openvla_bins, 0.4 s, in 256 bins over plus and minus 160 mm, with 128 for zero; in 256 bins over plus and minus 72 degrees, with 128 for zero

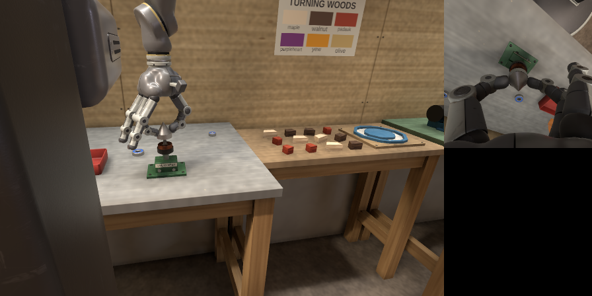R -160 -44 697, -2 93 38, -75 24 -62, 33, tips 0 -29 159, 30 104 172, 0 27 161, -30 103 172. Camera 1169, 2 -92 -38

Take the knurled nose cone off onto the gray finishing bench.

137 113 142 127 163 143 30 128 130 127 128 123 130 128 126 126 128 126 129
